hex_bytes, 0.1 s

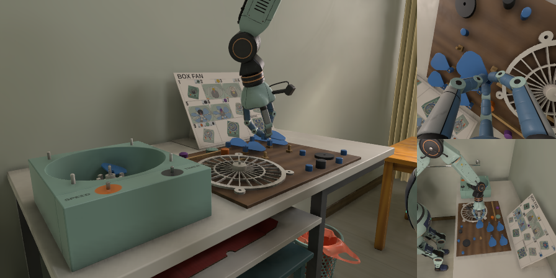R 163 164 813, 27 94 21, -75 34 -57, 6, tips 0 -7 146, 11 5 145, -12 6 146. Base. Camera 255, 0 22 98, 100 2 0

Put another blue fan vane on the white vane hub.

81D8CF7587C8840911FFA800800800800800800800800800800800800
